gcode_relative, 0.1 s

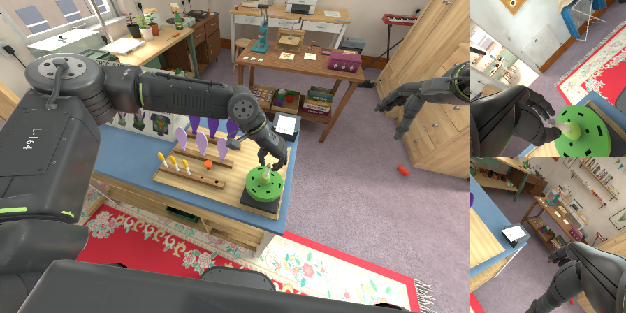R 477 -310 331, 0 0 -100, 100 0 0, 81, tips 13 -10 103, 18 89 104, 3 90 105, -11 90 102, -24 88 86. L 420 -57 191, 4 2 -100, 20 98 2, 19, tips 13 -23 105, 20 -54 105, 5 -55 106, -8 -35 52, -18 -33 48. Base. Head 7 52. Camera 129 8 588, 61 8 -79, 12 -99 0

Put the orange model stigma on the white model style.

T2 G91 G1 X3.8 Y7.7 Z10.3 A0.0 B0.0 C0.0 S33.7
T2 M100 (thumb) 0.0 5.1 0.0
T2 M100 (index) 0.0 -5.8 0.2
T2 M100 (middle) 0.0 -5.2 0.0
T2 M100 (little) -0.3 0.0 1.2
